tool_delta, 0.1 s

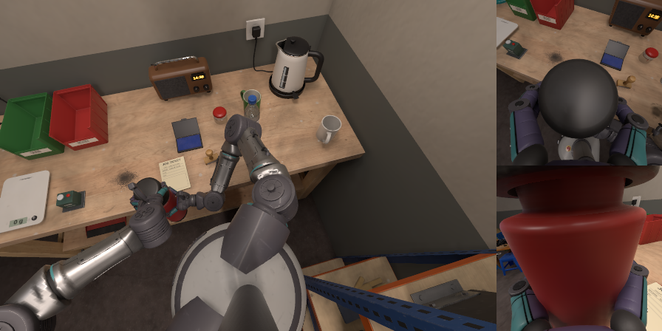R -274 637 165, -100 3 -4, -4 -1 100, 61, tips 0 -38 95, 8 35 97, -8 35 97. L -259 534 166, -42 67 61, 83 1 56, 65, tips 0 38 96, 8 -38 97, -8 -39 97. Camera 1643, 0 91 41, 100 0 0

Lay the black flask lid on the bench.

R500500500498500501485t500543489i500468494m500469495 L500500498501500499485t500457486i500539492m500538493
